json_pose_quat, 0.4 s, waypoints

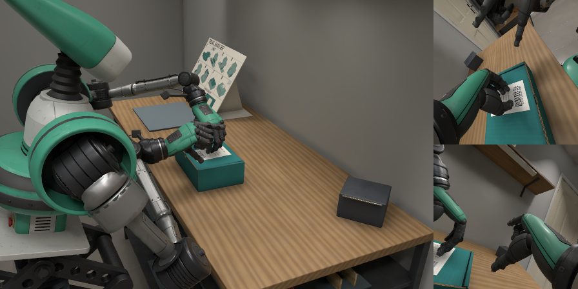R 450 8 955, 87 -1 -49, 49 -18 86, 71, tips 15 -12 123, 15 104 124, 6 43 74, -10 40 66, -22 39 59. L 500 143 875, 1 -3 -100, -18 98 -3, 21, tips 15 -29 124, 21 -65 125, 4 -64 125, -13 -65 121, -27 -67 109. Base. Camera -34 -966 1452, 42 81 -42, 89 -45 1
{"right": {"position": [0.450, 0.008, 0.955], "rotation": [0.327, 0.664, 0.553, 0.382], "gripper": 0.071, "thumb": [0.015, -0.012, 0.123], "index": [0.015, 0.104, 0.124], "middle": [0.006, 0.043, 0.074], "ring": [-0.010, 0.040, 0.066], "little": [-0.022, 0.039, 0.059]}, "left": {"position": [0.500, 0.143, 0.875], "rotation": [0.002, -0.093, 0.996, -0.017], "gripper": 0.021, "thumb": [0.015, -0.029, 0.124], "index": [0.021, -0.065, 0.125], "middle": [0.004, -0.064, 0.125], "ring": [-0.013, -0.065, 0.121], "little": [-0.027, -0.067, 0.109]}, "base": [0.000, 0.000, 0.000]}

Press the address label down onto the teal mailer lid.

{"right": {"position": [0.449, 0.009, 0.956], "rotation": [0.327, 0.664, 0.553, 0.383], "gripper": 0.070, "index": [0.015, 0.106, 0.124], "little": [-0.021, 0.039, 0.058]}, "left": {"position": [0.471, 0.145, 0.872], "rotation": [0.002, -0.093, 0.996, -0.019], "ring": [-0.013, -0.066, 0.121]}}
